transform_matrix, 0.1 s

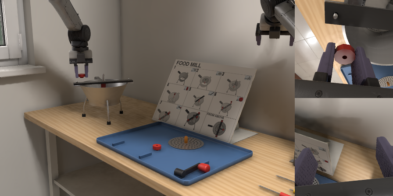R 385 -132 377, 72 -1 -70, -1 -100 0, 94. L 350 634 216, 0 -1 -100, 57 -82 1, 29. Base. Camera -881 -168 447, 90 37 -23, 37 -93 0
right matrix: 0.695 -0.008 0.719 0.385 -0.004 -1.000 -0.007 -0.132 0.719 0.003 -0.695 0.377; gripper: 0.094
left matrix: 0.823 0.569 0.003 0.350 0.569 -0.823 -0.008 0.634 -0.002 0.008 -1.000 0.216; gripper: 0.029
base: 0.000 0.000 0.000

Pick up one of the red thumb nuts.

right matrix: 0.696 -0.008 0.718 0.385 -0.004 -1.000 -0.007 -0.132 0.718 0.002 -0.696 0.377
left matrix: 0.654 0.756 0.001 0.366 0.756 -0.654 0.001 0.661 0.001 0.000 -1.000 0.221; gripper: 0.000
